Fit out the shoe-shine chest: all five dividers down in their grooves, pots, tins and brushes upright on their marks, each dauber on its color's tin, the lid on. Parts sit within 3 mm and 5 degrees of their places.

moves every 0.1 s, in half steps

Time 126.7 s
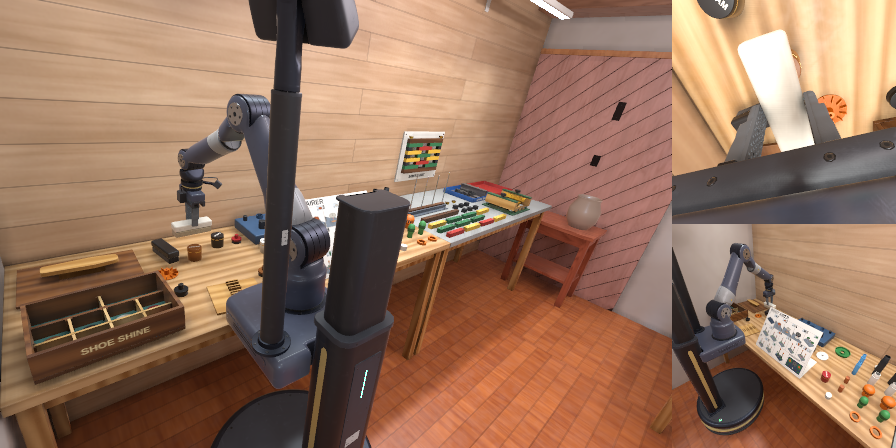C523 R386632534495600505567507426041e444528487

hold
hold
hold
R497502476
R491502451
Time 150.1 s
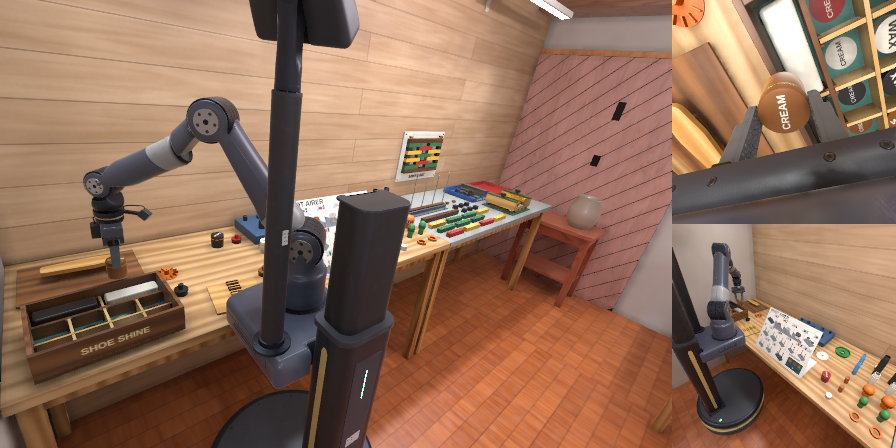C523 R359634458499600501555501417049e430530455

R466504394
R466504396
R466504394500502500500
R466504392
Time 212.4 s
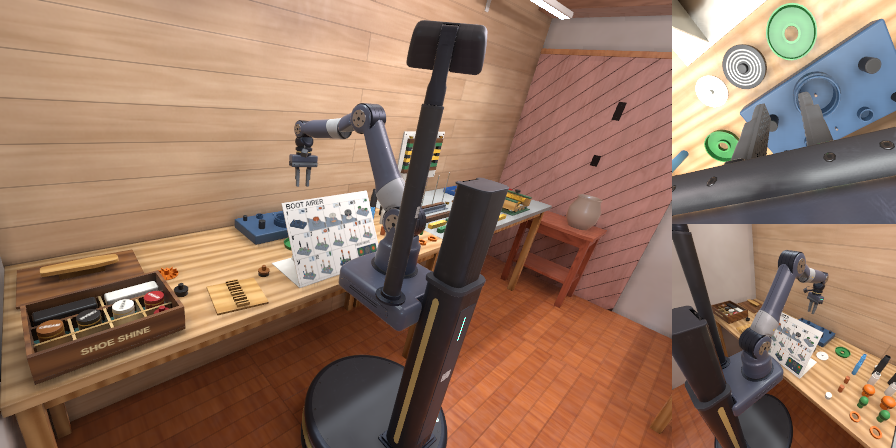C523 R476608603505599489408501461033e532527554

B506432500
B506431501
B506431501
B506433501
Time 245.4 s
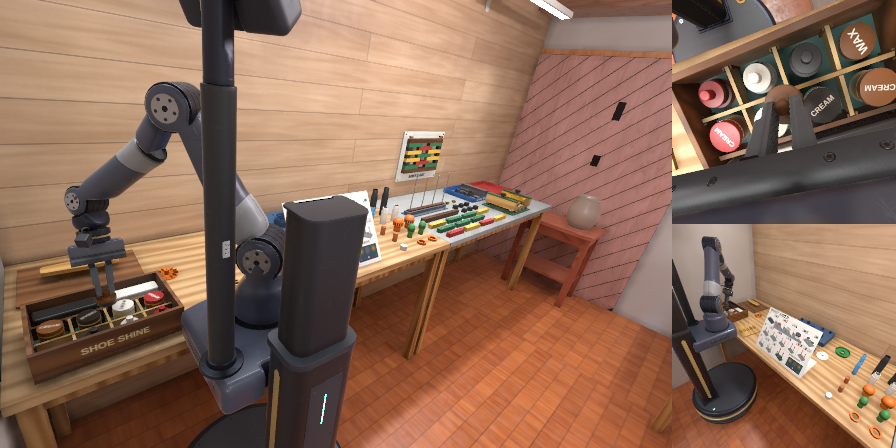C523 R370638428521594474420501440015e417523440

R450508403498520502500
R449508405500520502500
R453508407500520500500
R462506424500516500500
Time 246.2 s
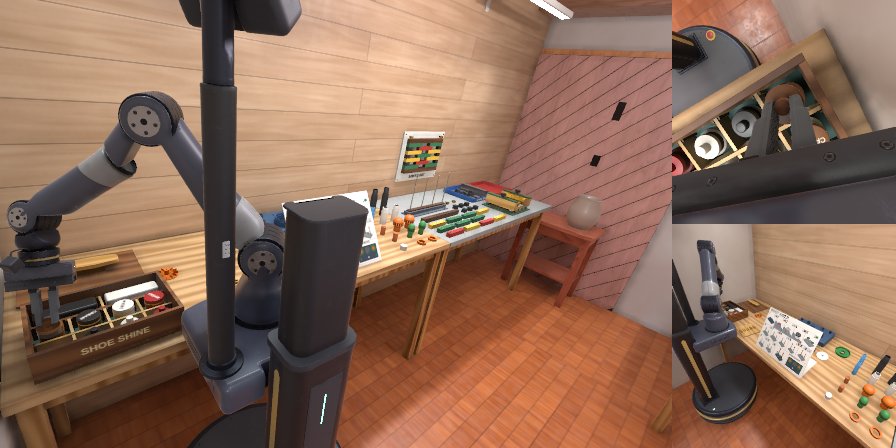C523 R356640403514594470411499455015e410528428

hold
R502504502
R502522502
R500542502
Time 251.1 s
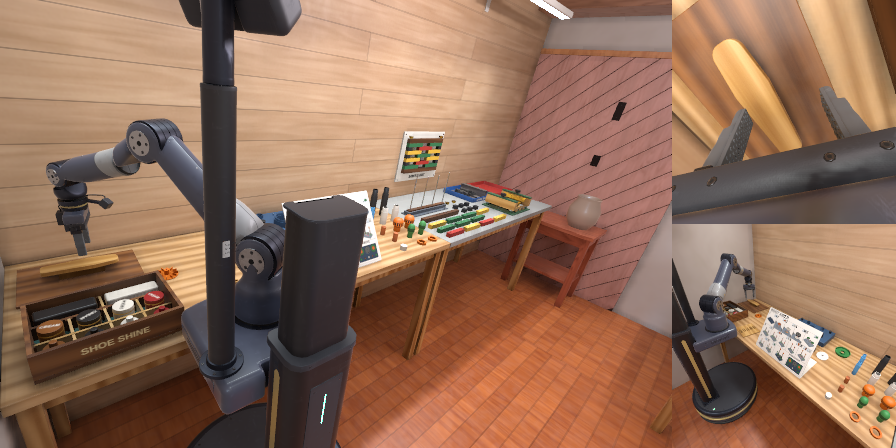C523 R324639485503600502548500412072e395547459

R477502555498468506500
R481500545498474506500
R489498525498486504500
hold
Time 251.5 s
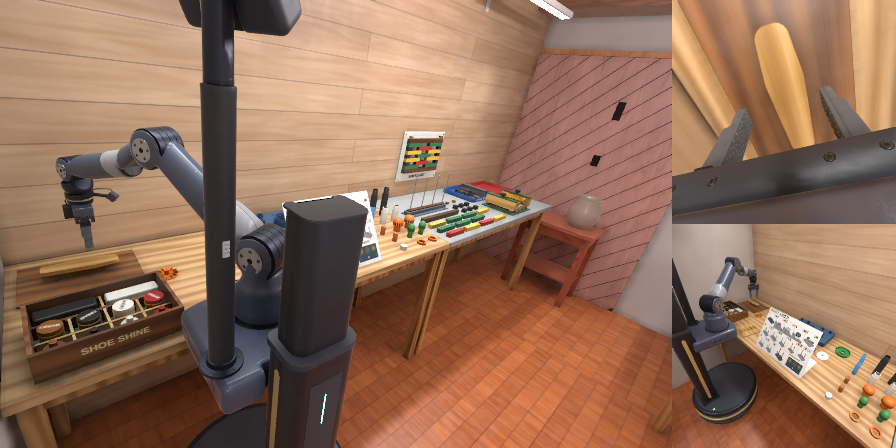C523 R320638494500600500563500423072e394552464

hold
R502502498
hold
hold
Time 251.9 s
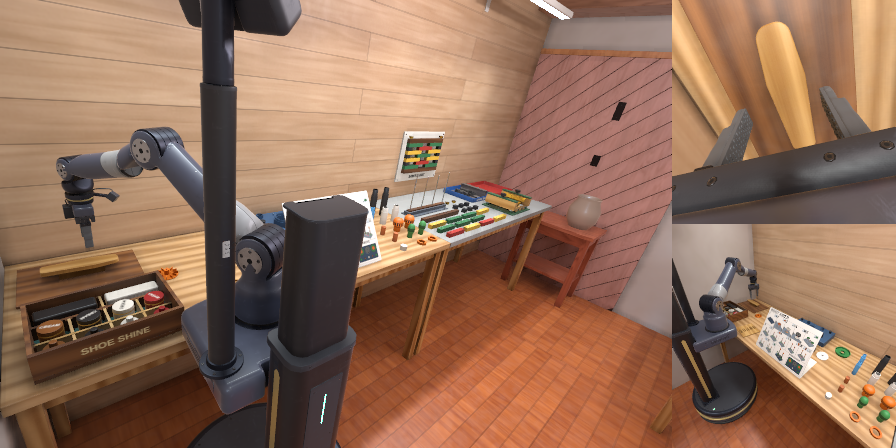C523 R320639494500600500563501423072e394552464

R487508485
R473520474
R474542472500502498500
R479560479
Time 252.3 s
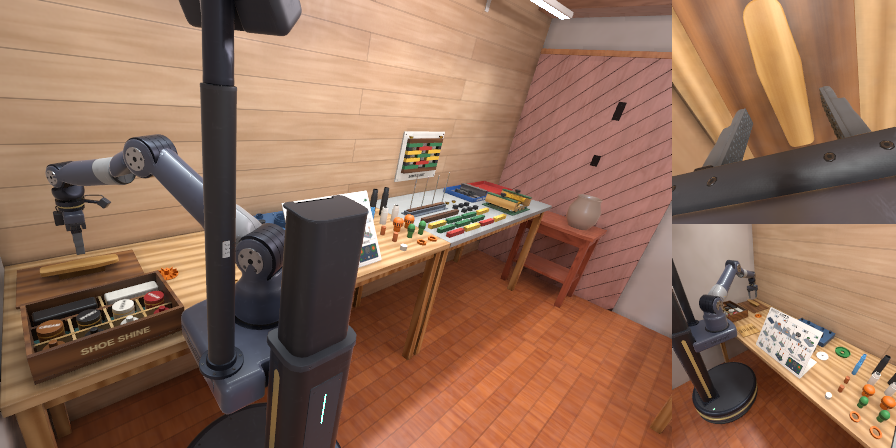C523 R315645489500600500563500422072e390557463

R487572485
R494570496500502502500
R500554500
R502538500
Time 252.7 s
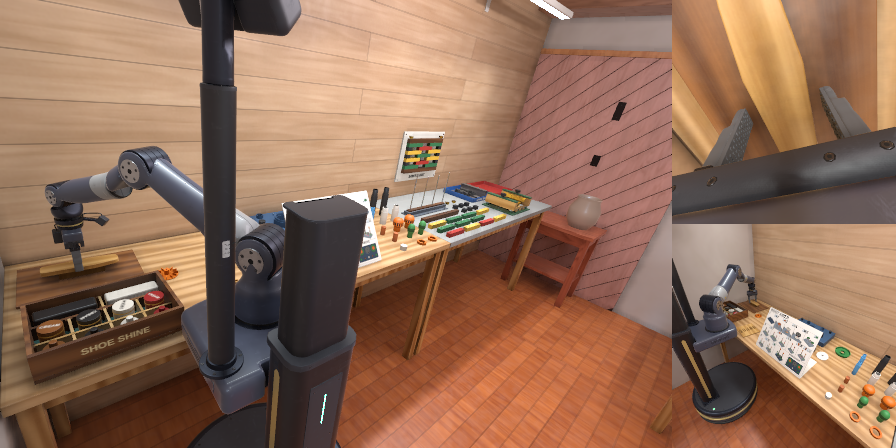C523 R313658488500600500562500422072e386565463

R502522500
R502510500
R502504500
hold
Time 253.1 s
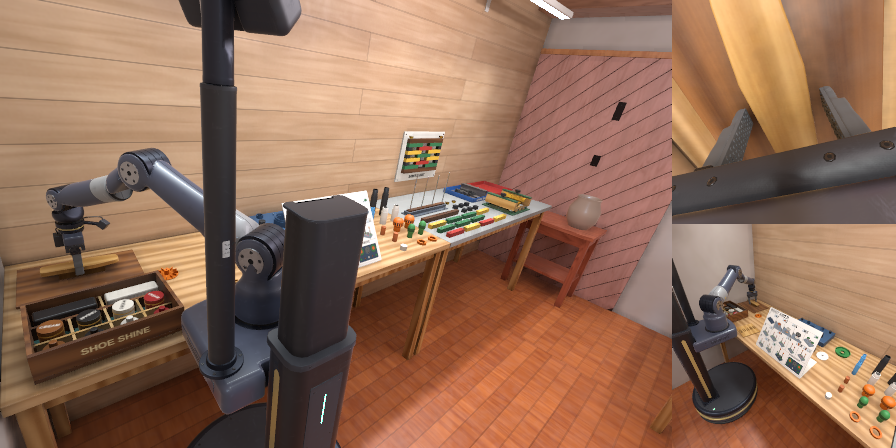C523 R313660488500600500562500422072e386566463

R502500500500500500460
R502500500500500500460
R502500500500500500460
R502502500500500500460
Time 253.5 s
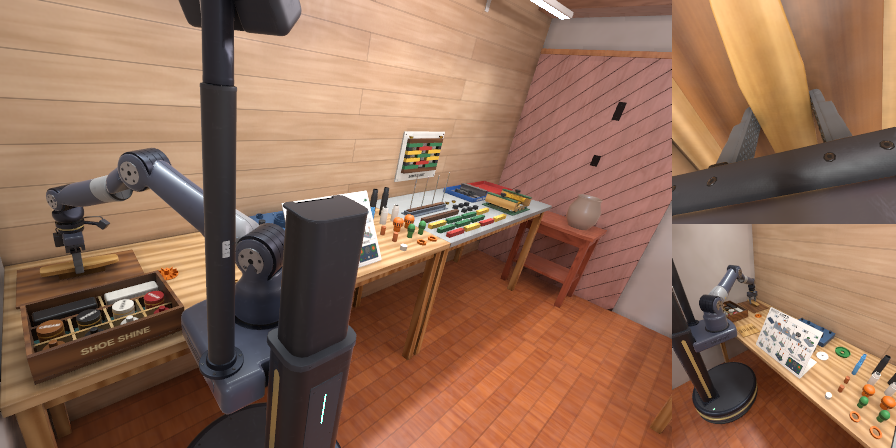C523 R313660488500600500562500422053e386566463

R500502500500500500460
R500502500500500500490
R500502500500500500490
R500502500500500500490
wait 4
R500480500
R500454500
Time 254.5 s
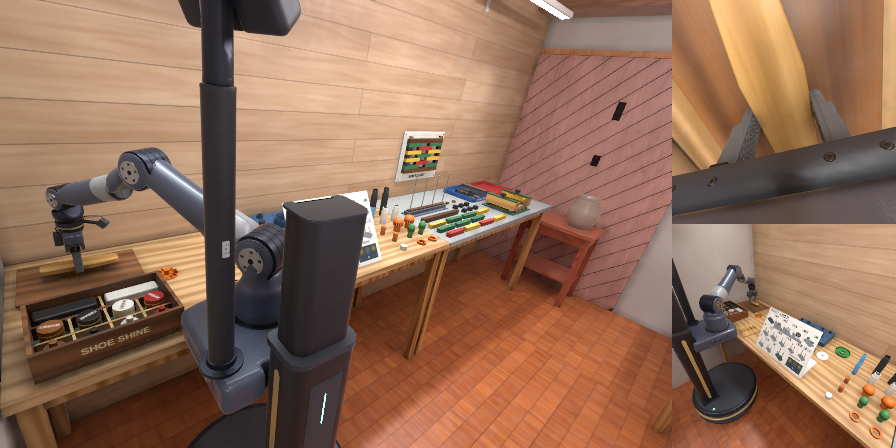C523 R313658488500600500562500422052e386565463

R500420500
R502398498
R513398489
R527414476500498500500
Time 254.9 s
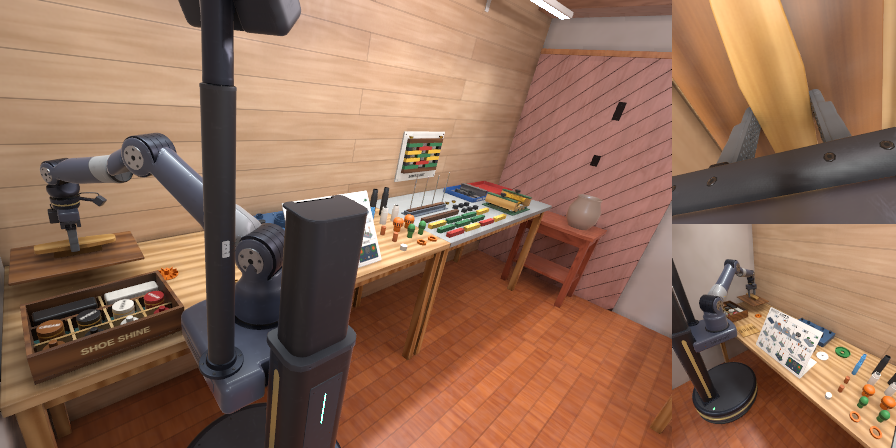C523 R315638486500600500562500422052e390556461

R549448453500496500500
R566476434
R577494424500498500500
R574500428500496498500
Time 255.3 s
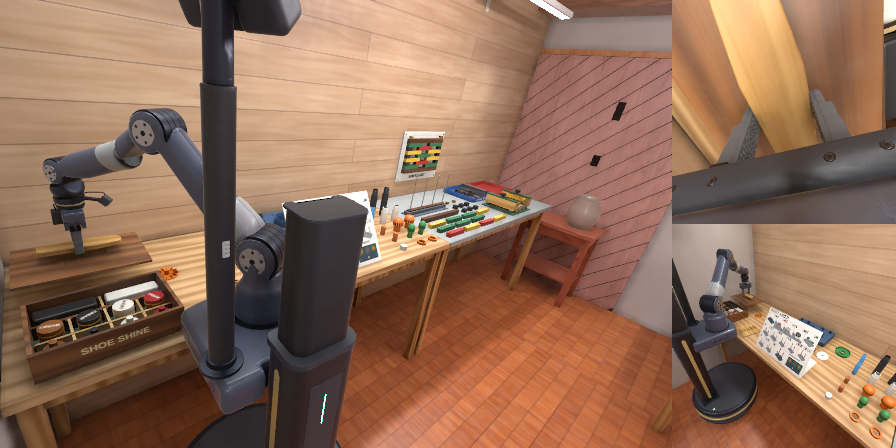C523 R327634474499600500564501423052e400539454

R574504426500496498500
R572504426
R572502428500498500500
R570502432500496500500
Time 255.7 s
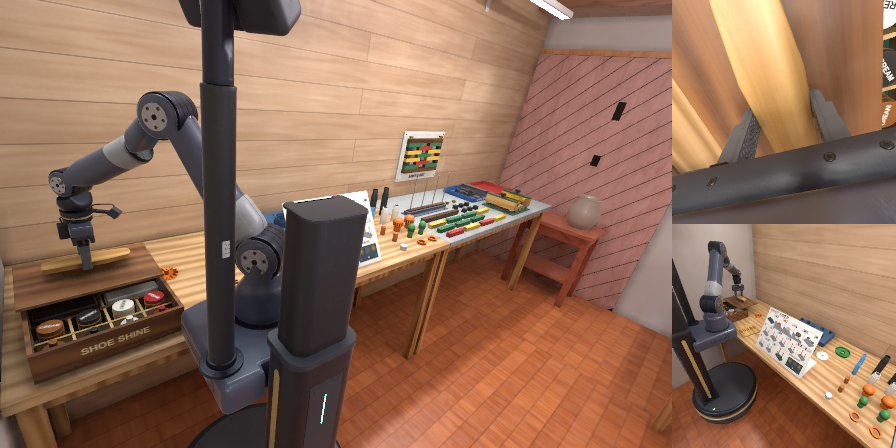C523 R344636456499600500566501425052e410528446

R559500443500496498500
R540500462
R519500481
hold
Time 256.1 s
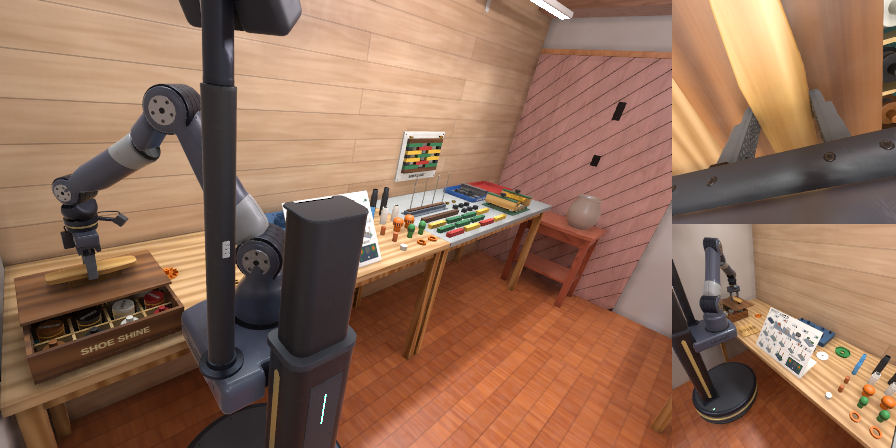C523 R351636449500600501567501425052e415524441

hold
hold
R519496481500500502500
R536496462
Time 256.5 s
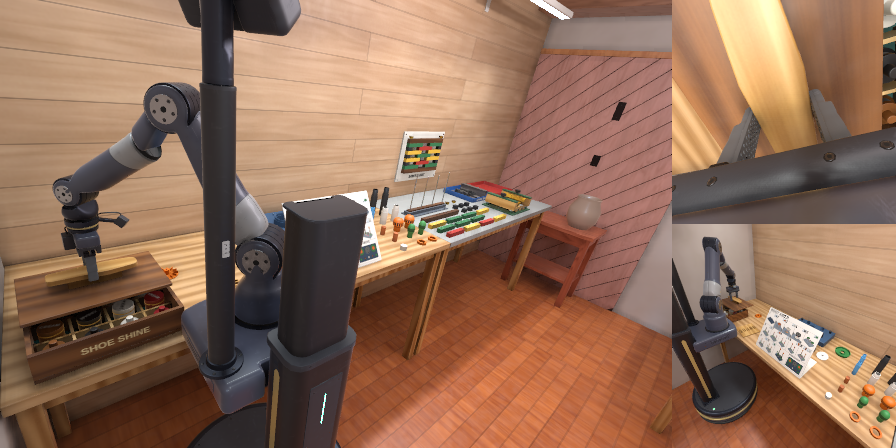C523 R353636446499600500567501425052e417523441

R551496445502500504500
R554500441502500504500
R547506449
R534512466500500502500
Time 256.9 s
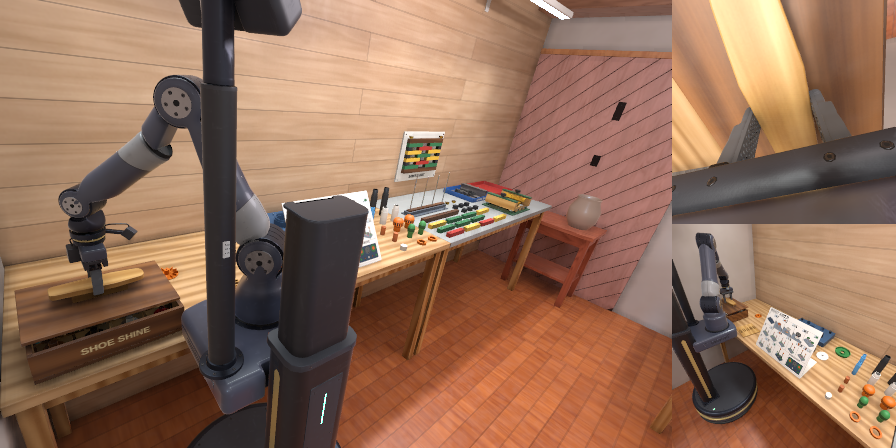C523 R363637435496600501567503425052e424519435

R519514483
R508512494
R504508500
R508502500
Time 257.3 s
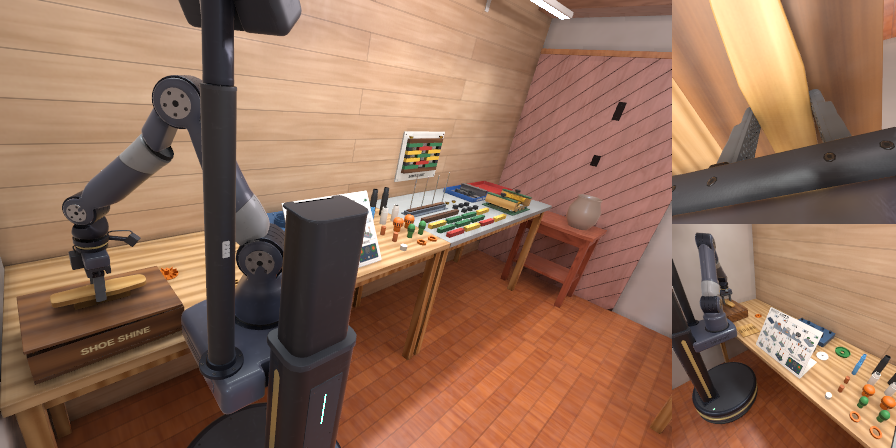C523 R365640433496600501566504425052e424519434

R510500501
R508500500
R504502502500500498500
R502504502500500494500
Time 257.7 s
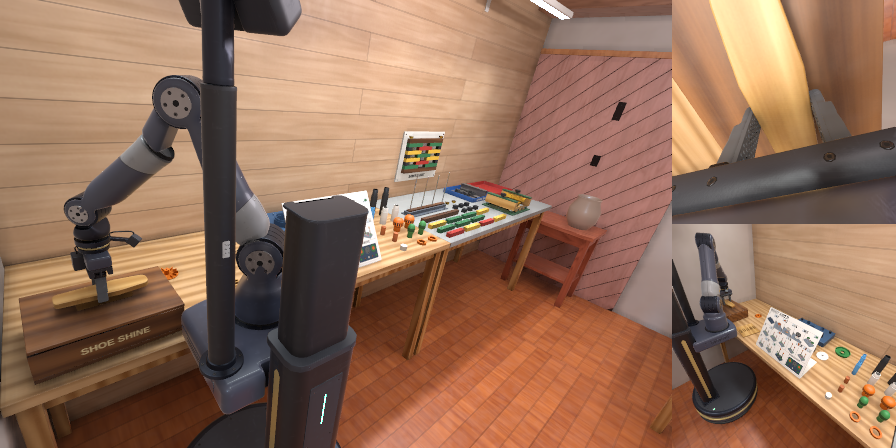C523 R366640433497600501567503426052e424519434

R500506502498500494500
R500504502498500496500
R500504502
R500502500500500498500
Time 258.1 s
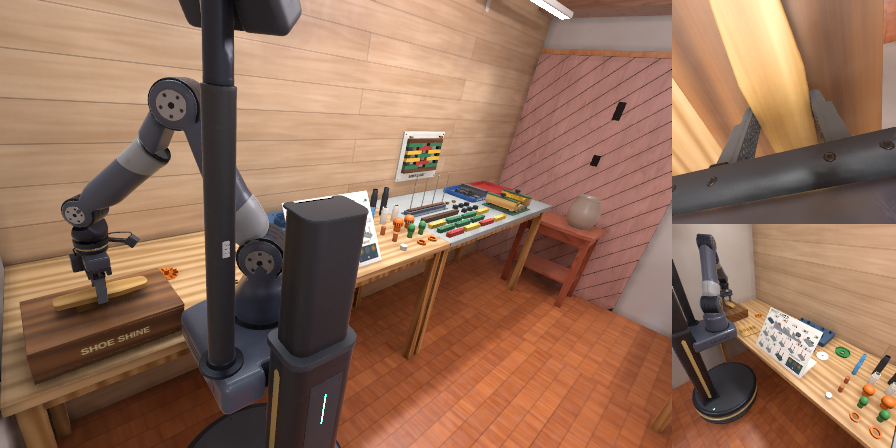C523 R366642433499600500567500426052e421520435

R500500500
R500500500
hold
hold
R502498500
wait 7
R502502500500500500516
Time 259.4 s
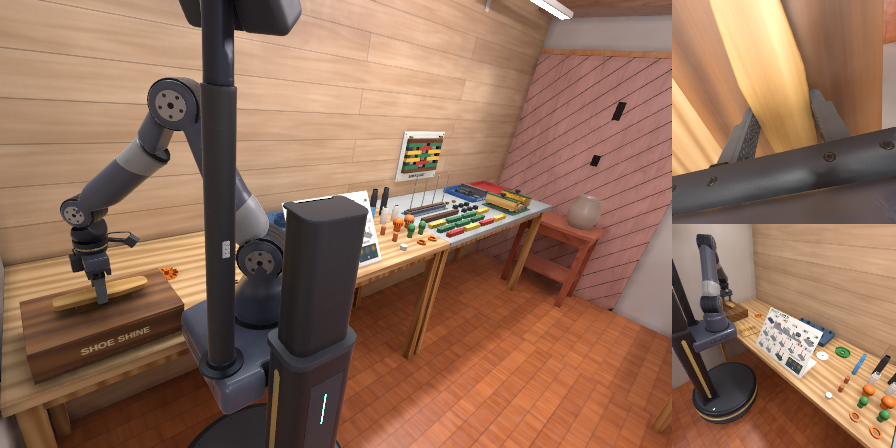C523 R365642433500600500567500426052e421520434

hold
hold
hold
R500498500
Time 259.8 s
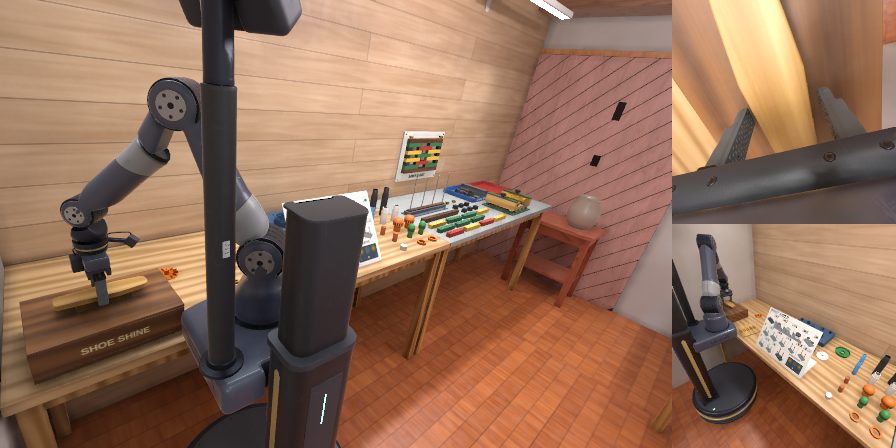C523 R366642433500600500567500426068e421520434

R500480502
R500458502
R504432500
R510410501500500500540
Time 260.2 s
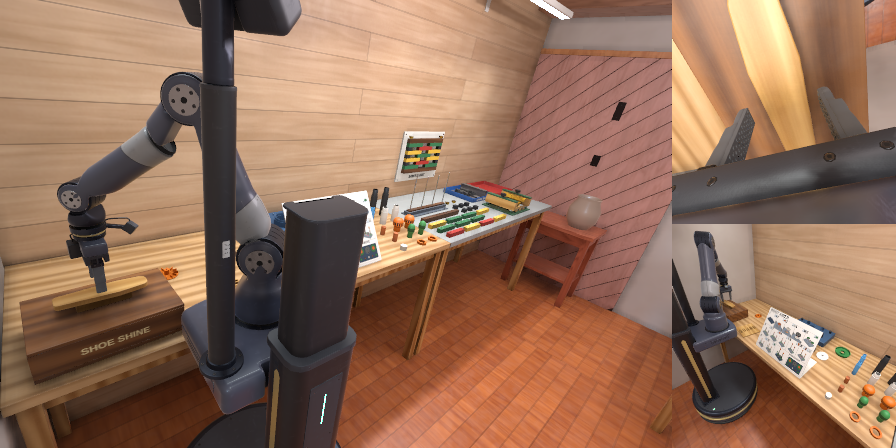C523 R366630433500600500567500426068e428517435

R532410502500500500540
R552424503500500500540
R558446501
R546472501
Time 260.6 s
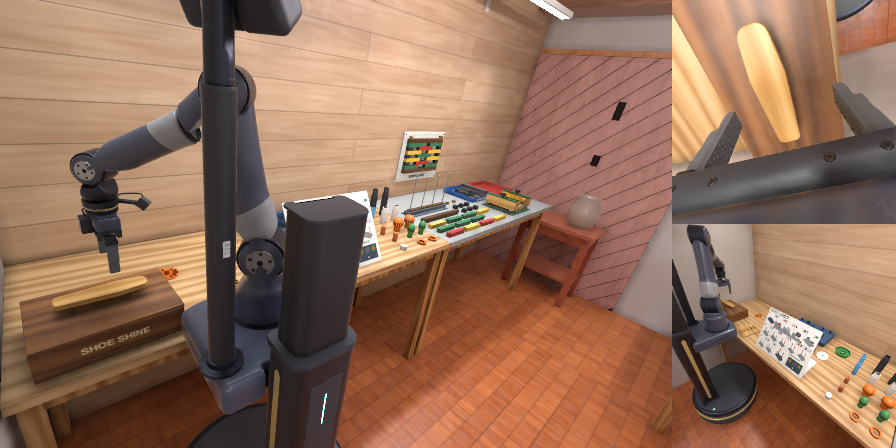C523 R376615434499600500567501426101e445511435

R526490502
hold
R502502500
hold
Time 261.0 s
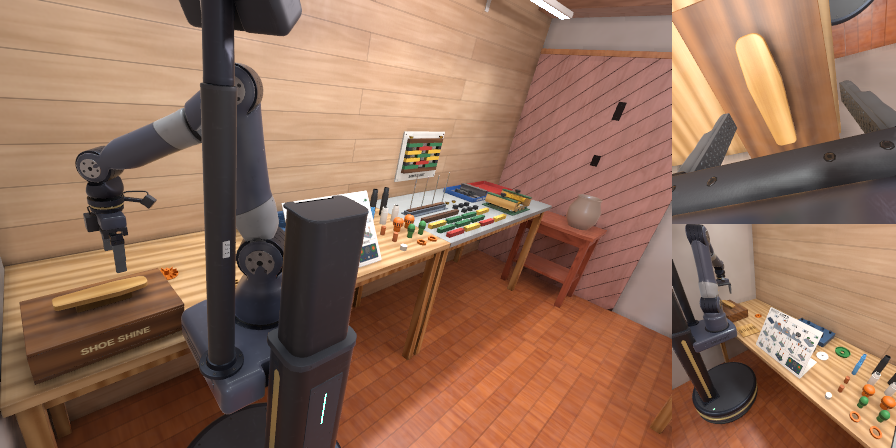C523 R378614434500600500567500426110e449510435

hold
hold
hold
hold
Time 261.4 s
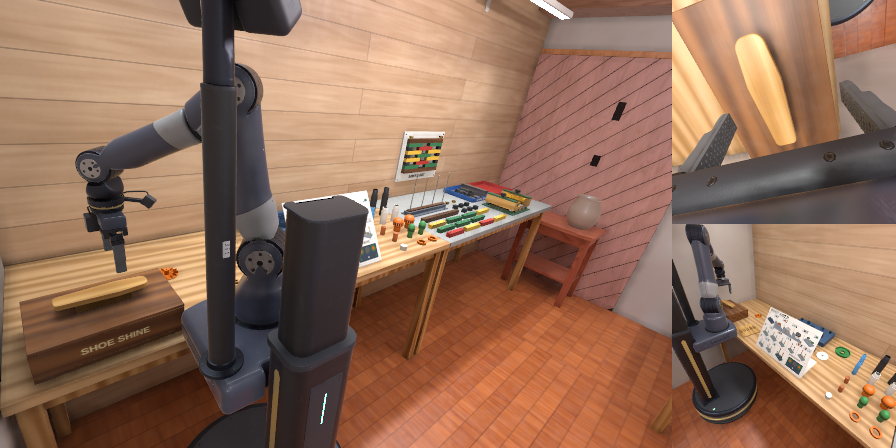C523 R378614434500600500567500426110e449510435

hold
hold
hold
hold
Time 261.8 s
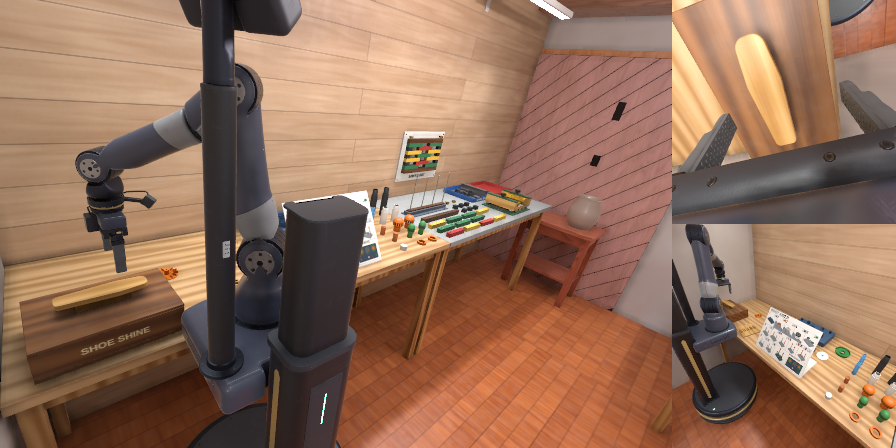C523 R378614434500600500567500426110e449510435

done
